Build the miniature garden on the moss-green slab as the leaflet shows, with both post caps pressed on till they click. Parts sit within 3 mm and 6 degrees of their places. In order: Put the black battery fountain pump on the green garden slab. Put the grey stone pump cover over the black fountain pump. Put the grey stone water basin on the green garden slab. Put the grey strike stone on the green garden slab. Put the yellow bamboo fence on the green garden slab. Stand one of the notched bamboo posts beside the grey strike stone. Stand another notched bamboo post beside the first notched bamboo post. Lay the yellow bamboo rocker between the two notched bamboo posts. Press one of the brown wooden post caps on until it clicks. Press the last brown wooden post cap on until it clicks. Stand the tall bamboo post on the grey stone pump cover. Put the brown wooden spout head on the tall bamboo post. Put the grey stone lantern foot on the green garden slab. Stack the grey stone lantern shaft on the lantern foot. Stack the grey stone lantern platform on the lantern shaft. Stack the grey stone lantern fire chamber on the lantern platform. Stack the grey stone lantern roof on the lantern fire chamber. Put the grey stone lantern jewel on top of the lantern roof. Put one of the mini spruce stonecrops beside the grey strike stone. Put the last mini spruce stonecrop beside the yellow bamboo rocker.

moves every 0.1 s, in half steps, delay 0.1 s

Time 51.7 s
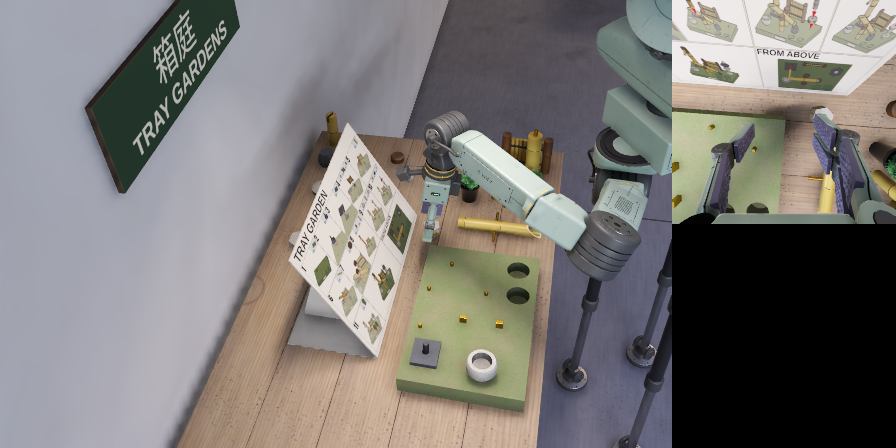C544 R524785540485599502519500598073e589741469

R476502618502498509500e404510560
R475502621503496508500e413496571
R474502622503496508500e412506579
R474502622502496509500e415508587
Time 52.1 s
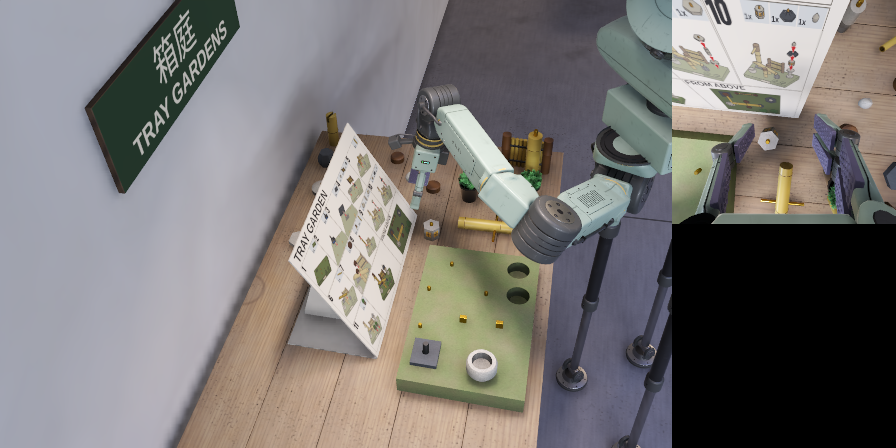C544 R519786566480598503517501599073e569741483

R473504618502496509500e430496593
R472502611502498509500
R461502602503498508500
R432504589502498506500
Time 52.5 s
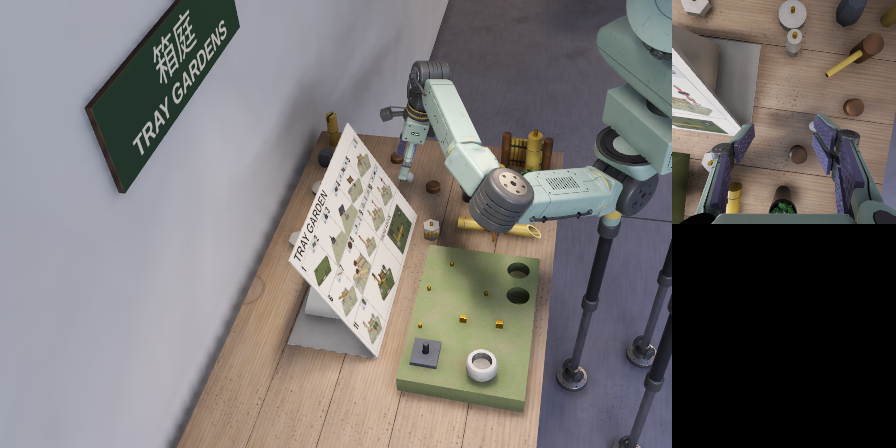C544 R514786592474597503514501599073e553740504

R410506576501498507500
R397506566502498509500
R392504560502498509500
R388506558501498507500
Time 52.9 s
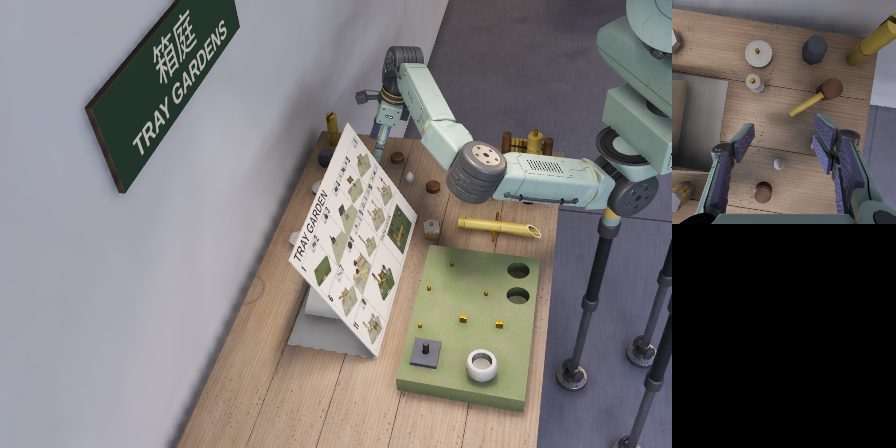C544 R497787611470595503512501599073e545741524

R392508554502498506500
R399514549502498506500
R414520539501498507500
R443524524
